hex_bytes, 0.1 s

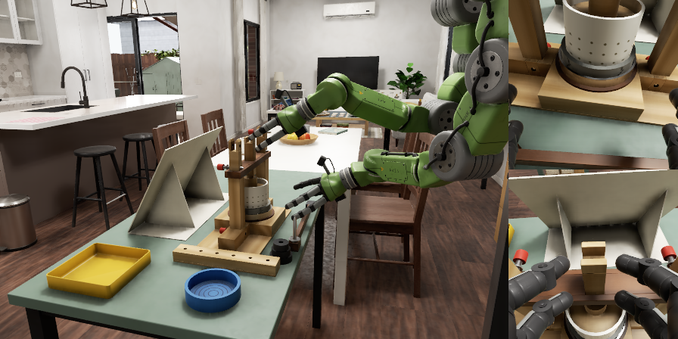R 12 207 1076, -78 56 28, 34 0 94, 39, tips 18 -27 147, 18 27 147, -18 27 147, -18 -27 147. L 118 383 1043, -84 48 25, 25 -6 97, 126, tips 18 74 147, 18 -74 147, -18 -74 147, -18 74 147. Base. Camera 479, 0 26 96, 100 2 0

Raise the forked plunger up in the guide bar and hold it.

7F87FE8747F58147F7B198008008008008008008008008008008008008047EA8007D682C84B000800800800800800800800800800800800800800800800
